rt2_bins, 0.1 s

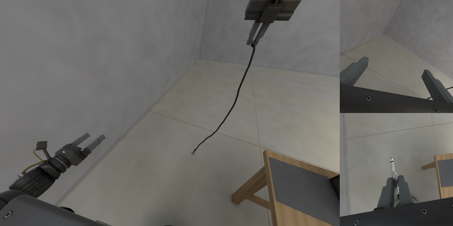R 668 -141 691, 42 -4 -91, -9 -100 0, 10. L 368 428 347, 98 -17 -7, -13 -93 34, 110. Base. Camera 134 23 765, 74 19 -65, 24 -97 0

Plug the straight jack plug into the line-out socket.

0 128 128 128 128 128 128 255 128 128 128 128 128 128 0 151 127 116
